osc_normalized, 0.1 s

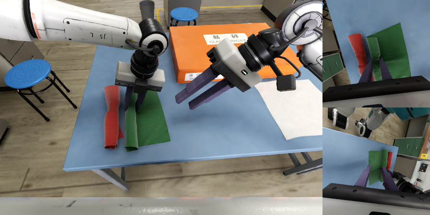R 391 -70 134, -5 64 -77, -6 76 64, 43. L 447 103 30, -3 32 -95, 8 -94 -32, 25. Base. Head 0 55. Camera 142 0 458, 57 0 -82, 0 -100 0

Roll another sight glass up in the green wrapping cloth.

[0.000, 0.000, 0.000, 0.000, 0.000, 0.000, 0.33, 0.001, 0.003, -0.013, 0.013, -0.002, 0.000, 0.73, 0.000, 0.000, 0.000, 0.000, 0.000]
